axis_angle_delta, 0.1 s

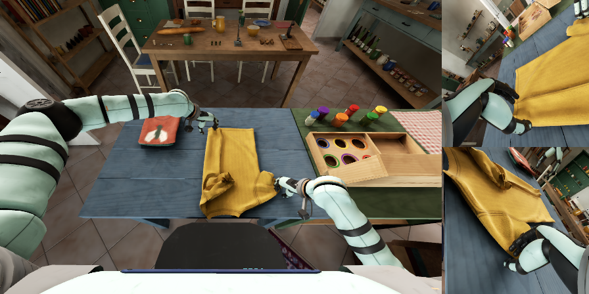R 306 -231 816, -8 -5 -100, 83 55 -9, 16, tips 13 26 105, 18 54 105, 4 53 105. L 552 60 902, 1 0 -100, -49 87 0, 45, tips 13 -11 104, 18 -69 106, 3 -68 106. Base. Head 0 50. Camera 124 9 1394, 57 0 -83, 0 -100 1

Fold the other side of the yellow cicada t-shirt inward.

right position: 0.0 0.0 0.8; rotation: 0.42 -0.88 -0.22 2.2; gripper: 3.9; thumb: 0.0 -1.0 0.0; index: 0.0 1.6 -0.1; middle: 0.0 0.9 -0.1
left position: -0.9 -0.2 0.0; rotation: 0.24 0.34 -0.91 1.7; gripper: 4.2; thumb: 0.1 0.0 0.0; index: 0.0 0.1 0.0; middle: 0.0 0.1 0.0
base: 0.0 0.0 0.0
head: -0.1 0.0
